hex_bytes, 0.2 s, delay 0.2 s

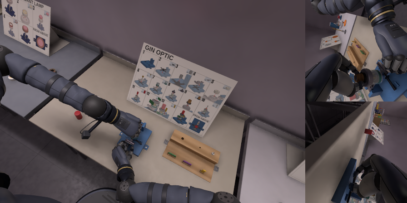R -29 734 242, 41 50 76, -87 -1 48, 10, tips 15 29 125, 15 64 125, 6 43 74, -10 40 66, -22 39 60. L -3 621 281, 31 86 40, -81 1 59, 7, tips 17 -30 124, 16 -60 126, 7 -45 63, -10 -43 56, -22 -41 51. Camera 1647, 10 82 57, 99 -12 0

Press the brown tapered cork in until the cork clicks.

8027E27FE76C8017AAE61800800800800800800800800800800800800800800800800800800800800800FFF800800800800800800800800800800800800800800800
